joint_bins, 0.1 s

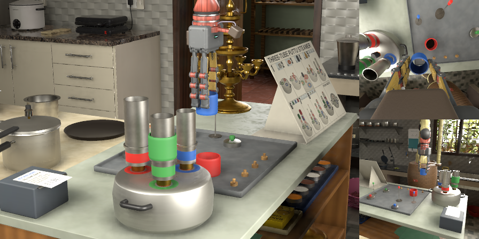R joints -25 11 30 90 0 50 25, 541 241 236, 0 -1 -100, 1 -100 1, 52. Torso joints 307. Base. Camera -153 1505 571, 50 -82 -26, -85 -52 -1

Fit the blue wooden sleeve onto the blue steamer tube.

121 129 124 124 128 135 135 92 128 128 128 128
